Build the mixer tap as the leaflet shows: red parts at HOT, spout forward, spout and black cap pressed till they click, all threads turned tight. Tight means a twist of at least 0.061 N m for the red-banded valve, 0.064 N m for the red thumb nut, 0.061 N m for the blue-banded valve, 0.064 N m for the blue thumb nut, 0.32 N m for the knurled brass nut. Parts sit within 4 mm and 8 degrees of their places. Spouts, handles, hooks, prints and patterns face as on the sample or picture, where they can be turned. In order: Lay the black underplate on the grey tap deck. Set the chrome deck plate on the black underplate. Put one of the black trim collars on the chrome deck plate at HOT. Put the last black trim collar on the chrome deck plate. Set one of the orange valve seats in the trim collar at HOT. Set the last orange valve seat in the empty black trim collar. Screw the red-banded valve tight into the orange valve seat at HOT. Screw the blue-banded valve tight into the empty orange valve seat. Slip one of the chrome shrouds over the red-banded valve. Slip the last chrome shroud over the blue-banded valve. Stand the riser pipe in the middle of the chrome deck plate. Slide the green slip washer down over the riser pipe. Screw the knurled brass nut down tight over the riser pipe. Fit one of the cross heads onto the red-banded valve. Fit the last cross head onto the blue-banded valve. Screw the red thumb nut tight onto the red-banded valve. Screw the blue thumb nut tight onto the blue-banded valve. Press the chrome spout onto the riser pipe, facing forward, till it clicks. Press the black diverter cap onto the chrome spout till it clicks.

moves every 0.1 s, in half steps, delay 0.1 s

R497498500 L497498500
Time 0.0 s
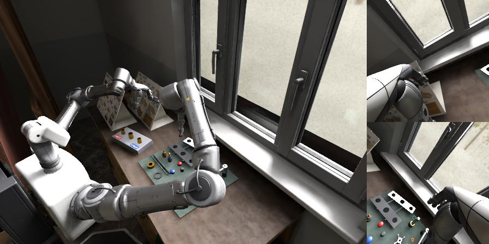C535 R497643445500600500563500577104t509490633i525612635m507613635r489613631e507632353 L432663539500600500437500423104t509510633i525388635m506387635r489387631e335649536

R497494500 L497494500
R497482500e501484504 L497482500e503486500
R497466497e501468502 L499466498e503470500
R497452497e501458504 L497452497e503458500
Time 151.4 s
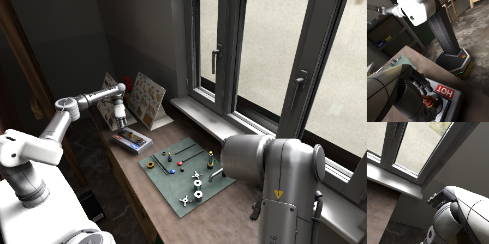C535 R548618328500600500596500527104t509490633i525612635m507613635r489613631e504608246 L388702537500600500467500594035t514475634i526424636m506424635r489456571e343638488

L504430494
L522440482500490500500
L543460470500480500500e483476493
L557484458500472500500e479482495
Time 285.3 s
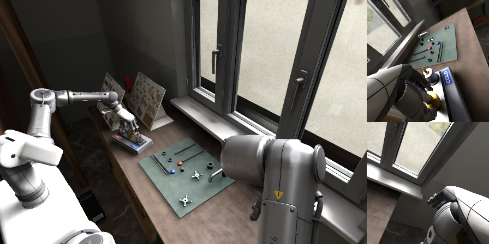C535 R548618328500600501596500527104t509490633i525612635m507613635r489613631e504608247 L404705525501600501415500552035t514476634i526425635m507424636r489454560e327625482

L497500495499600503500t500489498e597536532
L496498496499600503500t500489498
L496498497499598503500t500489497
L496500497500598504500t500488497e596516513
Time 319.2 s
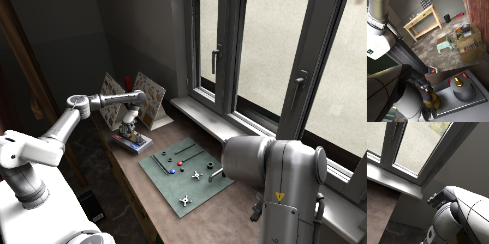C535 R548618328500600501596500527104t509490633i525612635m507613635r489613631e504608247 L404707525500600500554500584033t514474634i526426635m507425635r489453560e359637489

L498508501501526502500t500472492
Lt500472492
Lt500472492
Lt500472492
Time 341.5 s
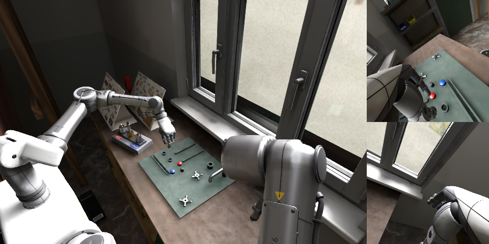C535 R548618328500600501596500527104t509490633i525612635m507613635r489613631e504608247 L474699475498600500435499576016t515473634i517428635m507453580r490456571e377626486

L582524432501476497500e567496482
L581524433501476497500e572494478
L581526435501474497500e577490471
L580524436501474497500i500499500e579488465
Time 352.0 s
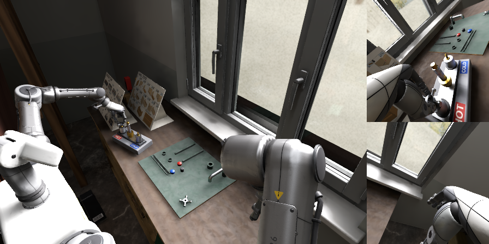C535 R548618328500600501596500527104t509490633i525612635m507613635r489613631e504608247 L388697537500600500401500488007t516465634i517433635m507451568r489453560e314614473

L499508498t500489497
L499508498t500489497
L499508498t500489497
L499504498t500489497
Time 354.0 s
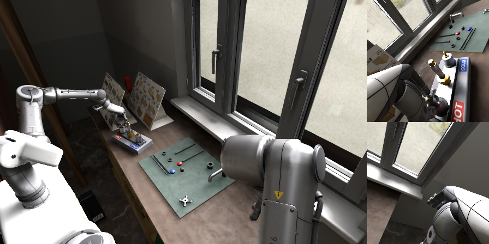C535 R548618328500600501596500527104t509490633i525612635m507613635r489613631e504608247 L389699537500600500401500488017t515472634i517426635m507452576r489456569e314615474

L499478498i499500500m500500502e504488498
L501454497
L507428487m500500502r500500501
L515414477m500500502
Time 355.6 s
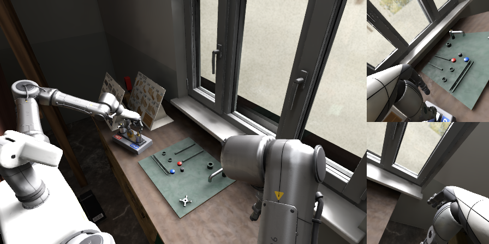C535 R548618328500600501596500527104t509490633i525612635m507613635r489613631e504608247 L427687489499600500404499473017t515473634i516426635m507453580r489456571e318608473

L563522420499494498500
L563524420499492498500e573506530
L562524422499492498500
L561522420501492497500
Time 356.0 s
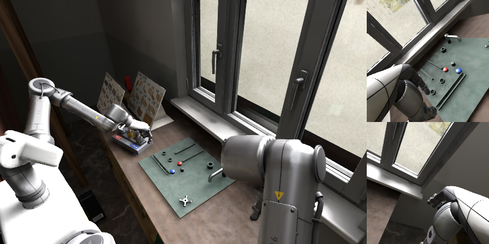C535 R548618328500600501596500527104t509490633i525612635m507613635r489613631e504608247 L442692471499600500405499468017t515473634i516426635m507453580r489456571e334609480

L561522420499492498500
L561522420499492498500e605520522
L561524420499494498500e610518514
L561522420499494498500e614518505
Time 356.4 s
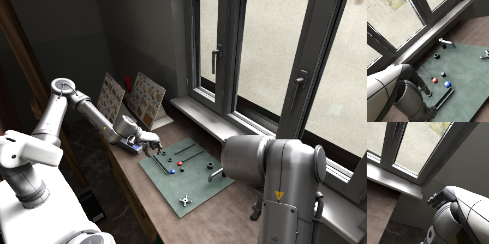C535 R548618328500600501596500527104t509490633i525612635m507613635r489613631e504608247 L454696456499600500407499464017t515473634i516426635m507453580r489456571e356613485

L561522420500492500500
L563522420500492500500
L561522420501494497500
L559524421501494497500e615528476
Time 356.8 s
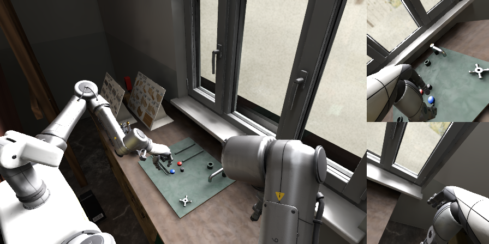C535 R548618328500600501596500527104t509490633i525612635m507613635r489613631e504608247 L468702438499600500409499458017t515473634i516426635m507453580r489456571e382619483

L561522420499494498500e616522464
L562520422500492500500e611520458
L558522424502492499500e604522453
L554522428501494497500
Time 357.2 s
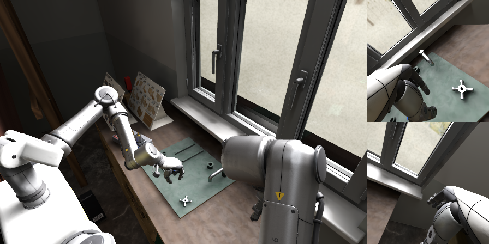C535 R548618328500600501596500527104t509490633i525612635m507613635r489613631e504608247 L482707421499600500412500453017t515473634i516426635m507453580r489456571e407623474

L539524447499496498500
L521526470
L505518488
hold
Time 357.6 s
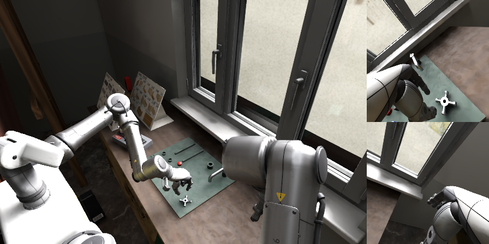C535 R548618328500600501596500527104t509490633i525612635m507613635r489613631e505608247 L488712413500600500412500452017t515473634i516426635m507453580r489456571e416629468

hold
hold
hold
hold
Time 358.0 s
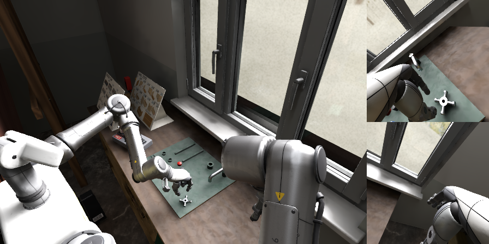C535 R548618328500600501596500527104t509490633i525612635m507613635r489613631e504608247 L488712413500600500412500452017t515473634i516426635m507453580r489456571e416629468

hold
L496498502
hold
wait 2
L503510487500492500500
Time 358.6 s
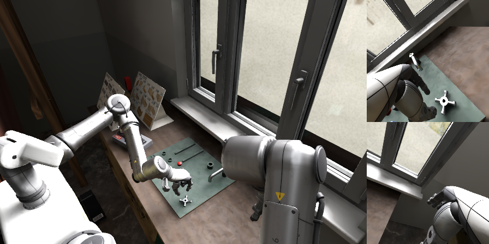C535 R548618328500600501596500527104t509490633i525612635m507613635r489613631e504608247 L488712413500600500412500452017t515473634i516426635m507453580r489456571e416629469

L507520474500486500500
L507526474502488499500e536524473
L505528484502490499500e525522483
L501530493e515526490
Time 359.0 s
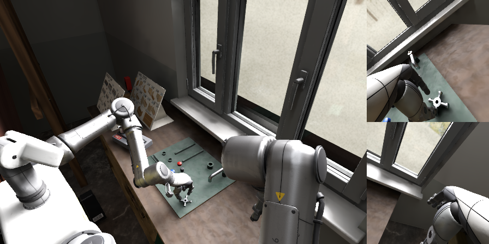C535 R548618328500600501596500527104t509490633i525612635m507613635r489613631e505609247 L490717409500600500417500445017t515473634i516426635m507453580r489456571e422634464

L496526497e507524496
L496516500e504512498
hold
hold
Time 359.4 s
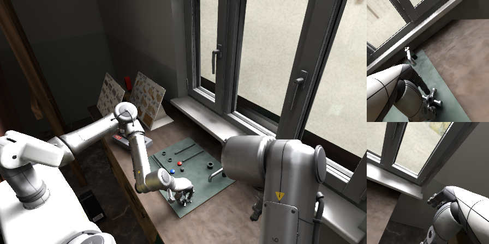C535 R548618328500600501596500527104t509490633i525612635m507613635r489613631e504608247 L490722409500600500417500444017t515473634i516426635m507453580r489456571e423636463

hold
hold
Lt500497500i500503500
Lt501496500i500505500
hold
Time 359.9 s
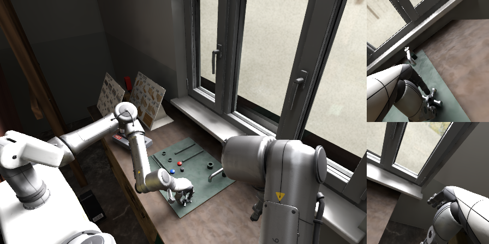C535 R548618328500600501596500527104t509490633i525612635m507613635r489613631e504608247 L490722408500600500417500444014t515471634i516428635m507453580r489456571e423636463

Lt501496500i501505500
Li501505500
Lt500497500i500505500
Lt499500500i500501500
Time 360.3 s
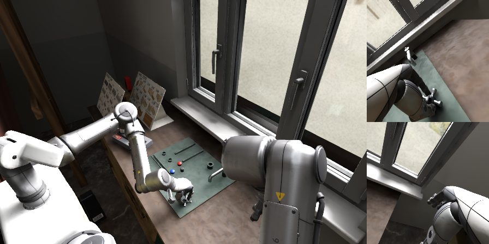C535 R548618328500600501596500527104t509490633i525612635m507613635r489613631e504608247 L490722408500600500417500444009t516468634i517433636m507453580r489456571e423636463

Lt500495498i500505498m499500499r500500499
Lt501491497i502509497m500500496r500500497
Lt501489497i502510497
Lt501489497m500500497r500500497
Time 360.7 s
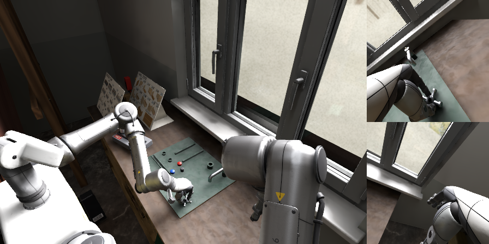C535 R548618328500600501596500527104t509490633i525612635m507613635r489613631e504608247 L490722409500600500417500444007t516467634i517434635m507452577r489456569e423636463

Lt501489498i501510497m500500497r500500497
Lt501490498m500500497r500500497
Lt501490498m500500497r500500497
Lt500490497m500500497r500499497
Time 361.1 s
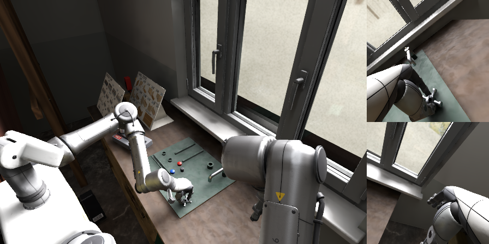C535 R548618328500600501596500527104t509490633i525612635m507613635r489613631e504608247 L490722408500600500417500444007t516467634i517434635m507452574r489456565e423636463

L498492501t501490497m500500497r500499497
L498480501t501490497m500500497r500499497
L488474513500502500500t501490497m500500497
L473474536500504500500t501490497m500500497r500499498
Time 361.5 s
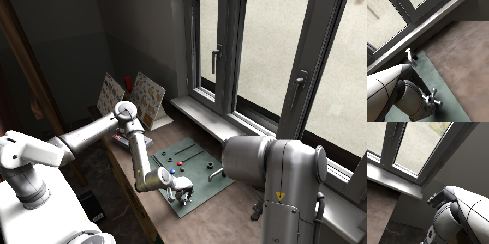C535 R548618328500600501596500527104t509490633i525612635m507613635r489613631e504608247 L489719409500600500417500444007t516467634i517434635m507452570r489455562e422634464

L456476560500508500500t501490497m500499498e436478547
L445476579500510500500t500490497r500498499e415472558
L440474586499510498500t500490497e398470560
L439474588500510500500t500490497e391470554
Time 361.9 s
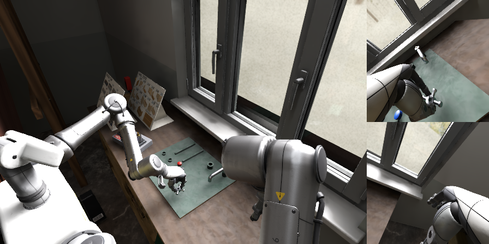C535 R548618328500600501596500527104t509490633i525612635m507613635r489613631e504608247 L477713428501600500413501451008t516467634i517434635m507451568r489453560e404628476

L440474586500512500500t500490497e388470545
L440472586500512500500t500490497e385470535
L438474587498510501500t500490498e382472528
L439474589498510501500t500490498e382472519
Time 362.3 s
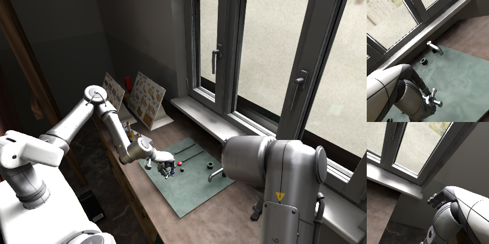C535 R548618328499600501596500527104t509490633i525612635m507613635r489613631e504608247 L466708444501600500409501457008t516467634i517434635m507451568r489453560e378622485

L439474589501512502500t500490497e386472510
L438474587501512502500t500490497e390468499
L440474586500510500500t500490497e397470491
L441472588500510500500t500490497e403470486
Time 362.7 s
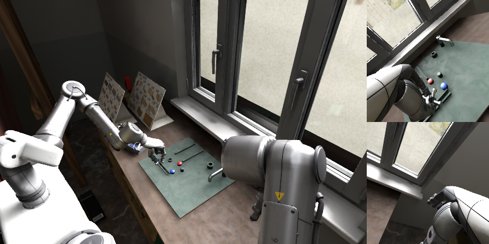C535 R548618328500600501596500527104t509490633i525612635m507613635r489613631e504609247 L453703464500600500406500466008t516467634i517434635m507451568r489453560e353616485

L441472588500512500500t500490497e412470481
L438474587500512500500t500490497e424470478
L440474586500510500500t500490497e434466475
L439472589500510500500t500490497e443474475
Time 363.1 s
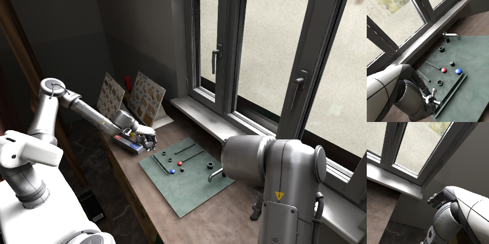C535 R548618328500600501596500527104t509490633i525612635m507613635r489613631e504608247 L438697485501600500403501475008t516467634i517434635m507451568r489453560e335609480

L441474588501512502500t500490497e447490479
L441474588501512502500t500490497e455494482
L440474586501510502500t500490497e468490485
L442474580501510502500t500490498
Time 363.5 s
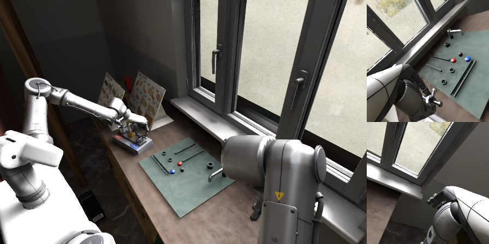C535 R548617328500600501596500527104t509490633i525612635m507613635r489613631e504608247 L425691505501600500402501483008t516467634i517434635m507451568r489453560e324607476

L453484563501510502500t500490498
L470502542501508502500t500490497
L484512521t500490497
L493506508t500490497
